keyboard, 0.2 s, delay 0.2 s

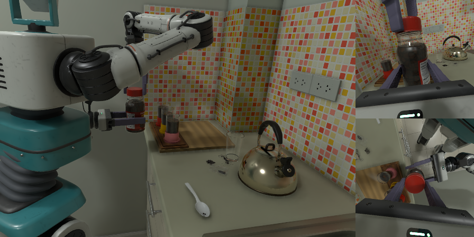R -160 198 915, 0 100 0, -99 0 12, 64. L -140 307 920, 95 0 32, 32 0 -95, 76. Base. Camera 437, 2 32 95, 100 -5 0

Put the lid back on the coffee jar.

R> f4 s1 x10 L> x10
